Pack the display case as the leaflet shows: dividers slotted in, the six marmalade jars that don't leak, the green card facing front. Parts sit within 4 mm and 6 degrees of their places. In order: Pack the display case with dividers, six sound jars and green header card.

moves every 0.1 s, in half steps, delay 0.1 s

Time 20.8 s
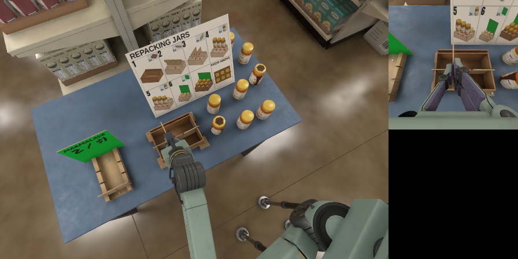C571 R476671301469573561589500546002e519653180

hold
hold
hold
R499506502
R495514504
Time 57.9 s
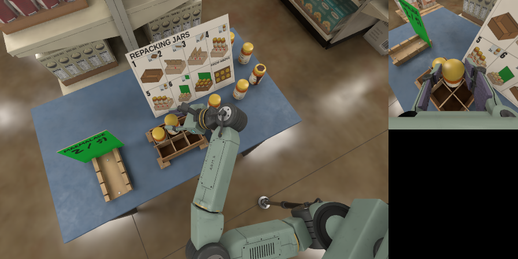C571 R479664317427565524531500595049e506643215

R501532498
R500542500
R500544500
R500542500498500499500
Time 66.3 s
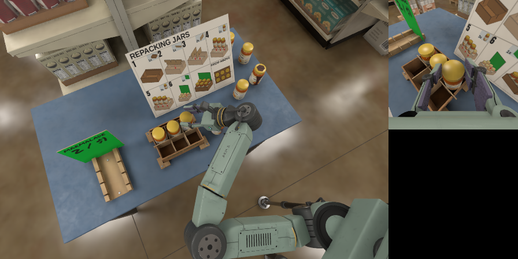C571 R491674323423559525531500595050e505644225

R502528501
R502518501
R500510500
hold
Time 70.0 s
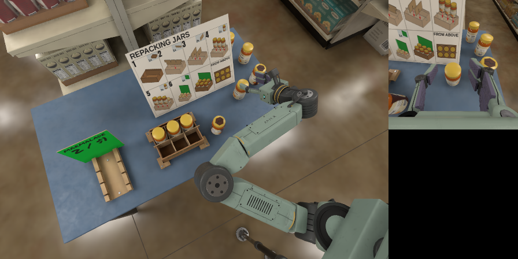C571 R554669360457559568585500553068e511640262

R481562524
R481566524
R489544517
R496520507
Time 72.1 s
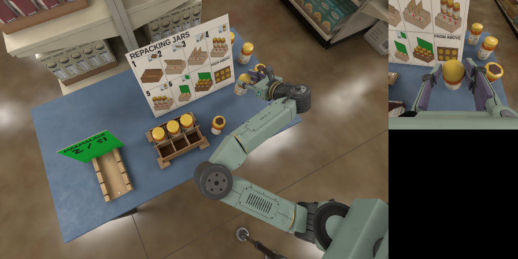C571 R550667364454559567583500556050e511642263

R482392483502480501500
R462412466502484501500
R439438449502486501500
R420470433502486501500
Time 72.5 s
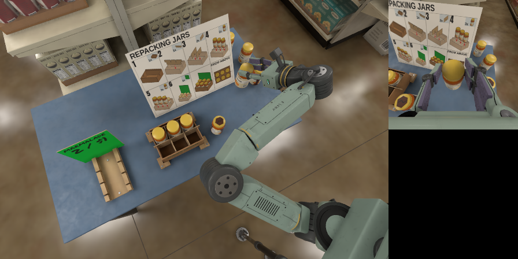C571 R545646359446559561575500566050e515630262

R411492425500484500500
R407500423500484500500
R408500422499484502500
R412500423499484502500
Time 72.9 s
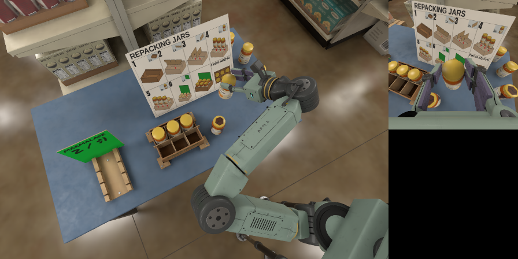C571 R525644342440558554567500575050e508633241

R412500423500482500500
R409498424500482500500
R410498422500484500500
R410498422500484500500e498534422
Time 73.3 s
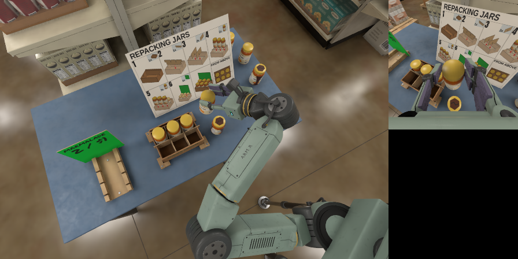C571 R508644328434558548558500581050e506637227

R410498422500484500500
R411498425499484502500
R410498422499484502500
R412498423500486500500
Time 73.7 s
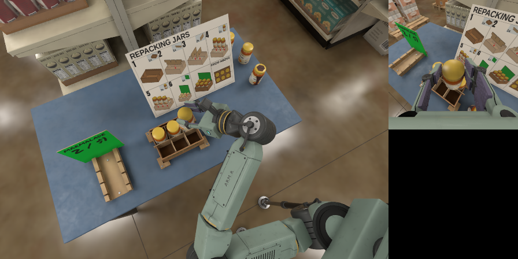C571 R487644310429558539548500588050e508645207

R416510428500484500500
R424532434500482500500
R448558454500482500500
R474576477500484500500
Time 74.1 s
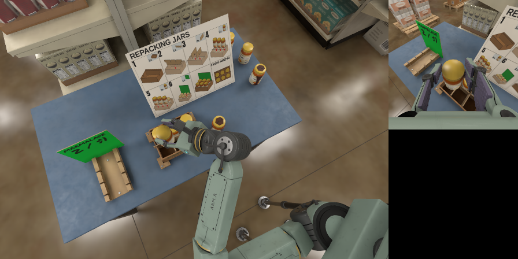C571 R473648298425559532539500592050e510650198

R494574494499488502500
R500554500
R503530499500496500500
R503512499
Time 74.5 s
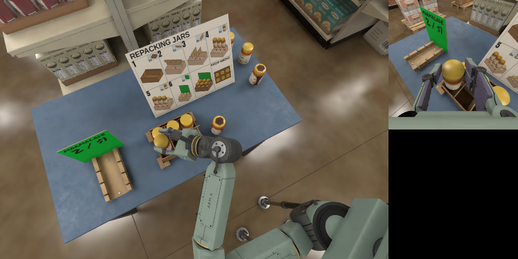C571 R471662296423558526532500595050e510656196

hold
hold
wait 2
R503504499
R504510500
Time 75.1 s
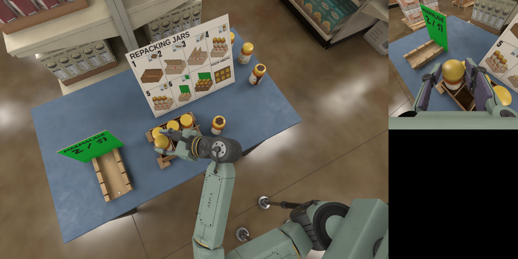C571 R471663296423558525531500595050e510657196

R504518500
R502522501
R500532500
R500538500
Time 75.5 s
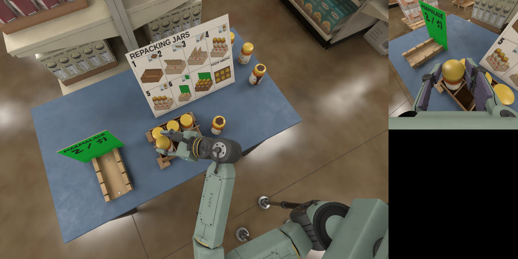C571 R472667296423558525531500595050e510660195

R500544500
R500544500
R501536498
R501528498
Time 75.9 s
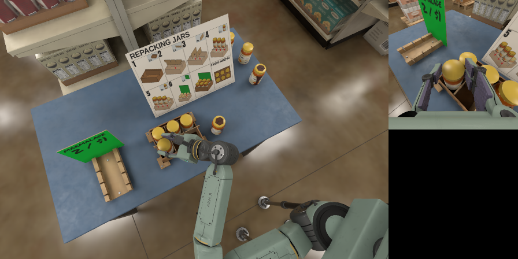C571 R471676296423558525531500595050e510664194

R500518500
R500512500
hold
hold
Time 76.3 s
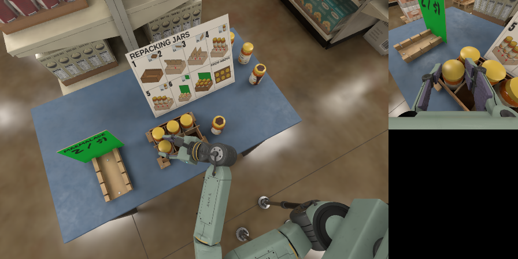C571 R471679296423558525531500595050e510666193

R500498500
hold
hold
hold
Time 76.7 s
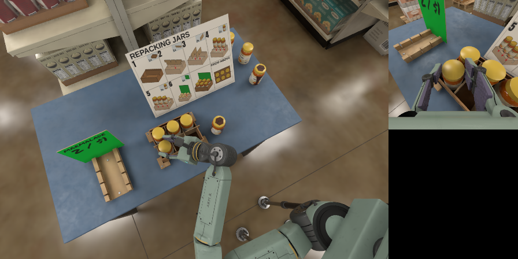C571 R471679296423558525531500595050e510666193

R500500500500500500518
R500502500
hold
hold
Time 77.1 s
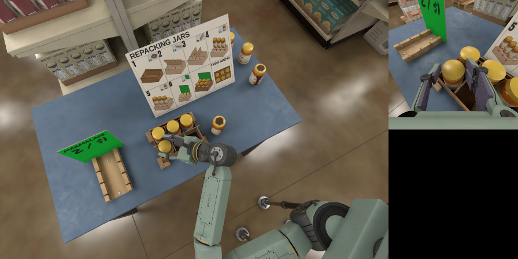C571 R471679296423558525531500595058e510666193

hold
hold
R500492500
R500472500
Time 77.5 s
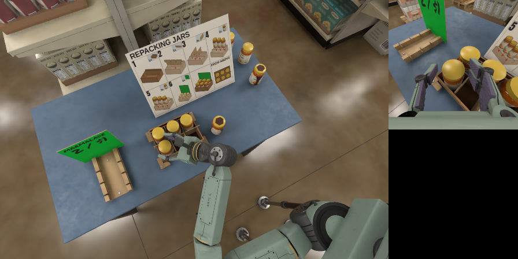C571 R471680296423558525531500595068e510666193

R506446506500502500500
R523426517500506500500
R544428532500508500500
R566450551500512500500
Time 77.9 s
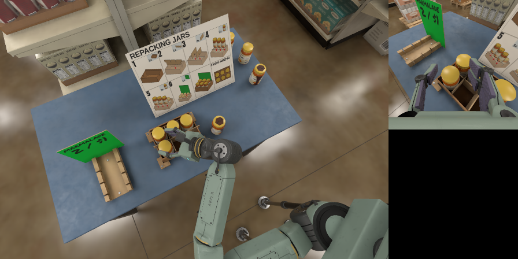C571 R476666299424558528535500594068e509658197

R581474566500514500500
R586490568500514500500
R589492570500514500500e492442562
R589494568500514500500e498434563
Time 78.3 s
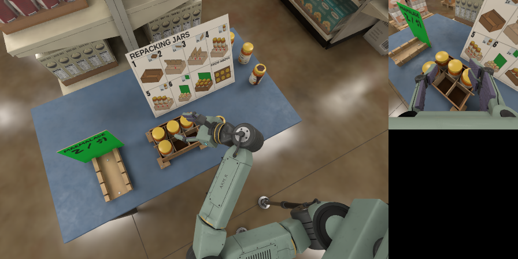C571 R493662313427558536544500590068e505650211

R589494568500514500500e498448572
R588496569500516500500e497468582
R586496568500514500500e499476588
R588494569500514500500
